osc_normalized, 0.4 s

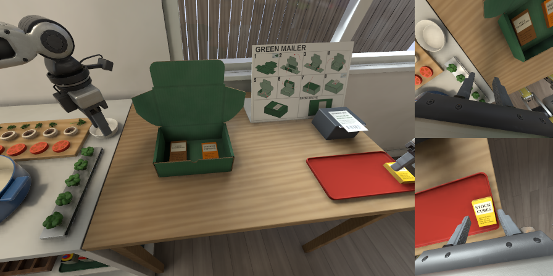R 341 -658 46, 0 0 -100, -6 -100 0, 61. L 481 230 179, 0 0 -100, -72 -69 0, 40. Base. Head -7 46. Camera 120 -9 476, 69 -8 -72, -12 -99 0

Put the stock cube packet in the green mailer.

[0.007, -0.014, -0.115, 0.000, -0.002, 0.014, -0.11, 0.000, 0.000, 0.000, 0.000, 0.000, 0.000, 0.26, 0.000, 0.000, 0.000, 0.000, 0.000]
